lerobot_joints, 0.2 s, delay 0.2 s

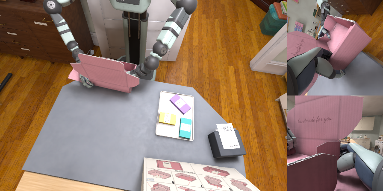R joints 75 41 57 86 -36 9 -47, 607 -91 15, 32 80 -50, 90 -9 42, 48, tips 24 13 104, 17 74 105, 3 74 105, -10 69 102. L joints 110 24 37 76 4 -34 -105, 591 115 35, 20 0 -98, -3 100 -1, 35, tips 13 -14 105, 18 -59 105, 4 -63 105, -10 -70 102. Torso joints 743. Base. Camera 1041 231 765, -47 -4 -88, -17 98 5
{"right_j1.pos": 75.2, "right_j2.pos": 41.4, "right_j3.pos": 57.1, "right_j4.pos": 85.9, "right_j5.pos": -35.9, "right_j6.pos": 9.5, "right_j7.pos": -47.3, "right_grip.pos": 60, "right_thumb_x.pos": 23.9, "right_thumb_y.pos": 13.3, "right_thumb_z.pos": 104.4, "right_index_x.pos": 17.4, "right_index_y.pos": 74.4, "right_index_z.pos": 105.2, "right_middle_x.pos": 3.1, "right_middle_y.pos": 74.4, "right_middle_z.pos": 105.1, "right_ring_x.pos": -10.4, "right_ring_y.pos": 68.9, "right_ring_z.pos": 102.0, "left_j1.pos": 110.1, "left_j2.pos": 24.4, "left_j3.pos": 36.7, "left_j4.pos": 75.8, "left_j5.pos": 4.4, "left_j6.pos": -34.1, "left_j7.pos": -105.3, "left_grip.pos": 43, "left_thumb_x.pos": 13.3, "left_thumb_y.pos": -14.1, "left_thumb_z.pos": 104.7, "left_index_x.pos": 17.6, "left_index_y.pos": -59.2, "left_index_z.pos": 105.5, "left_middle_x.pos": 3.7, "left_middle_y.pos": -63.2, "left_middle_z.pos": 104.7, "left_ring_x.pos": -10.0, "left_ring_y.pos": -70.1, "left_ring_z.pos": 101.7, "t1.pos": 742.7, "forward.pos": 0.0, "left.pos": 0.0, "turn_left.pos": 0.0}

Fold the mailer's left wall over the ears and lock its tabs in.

{"right_j1.pos": 74.6, "right_j2.pos": 40.9, "right_j3.pos": 56.7, "right_j4.pos": 85.1, "right_j5.pos": -35.9, "right_j6.pos": 9.2, "right_j7.pos": -47.8, "right_grip.pos": 74, "right_thumb_x.pos": 13.1, "right_thumb_y.pos": 2.7, "right_thumb_z.pos": 105.1, "right_index_x.pos": 17.7, "right_index_y.pos": 73.6, "right_index_z.pos": 105.4, "right_middle_x.pos": 3.1, "right_middle_y.pos": 73.8, "right_middle_z.pos": 105.1, "right_ring_x.pos": -10.4, "right_ring_y.pos": 68.7, "right_ring_z.pos": 102.0, "left_j1.pos": 110.5, "left_j2.pos": 24.6, "left_j3.pos": 36.6, "left_j4.pos": 76.0, "left_j5.pos": 4.5, "left_j6.pos": -34.3, "left_j7.pos": -105.2, "left_grip.pos": 15, "left_thumb_x.pos": 13.4, "left_thumb_y.pos": -26.7, "left_thumb_z.pos": 102.4, "left_index_x.pos": 16.8, "left_index_y.pos": -43.7, "left_index_z.pos": 102.6, "left_middle_x.pos": 3.7, "left_middle_y.pos": -55.1, "left_middle_z.pos": 104.2, "left_ring_x.pos": -10.0, "left_ring_y.pos": -67.1, "left_ring_z.pos": 101.7, "t1.pos": 742.3, "forward.pos": -0.2, "left.pos": -0.1, "turn_left.pos": 0.0}
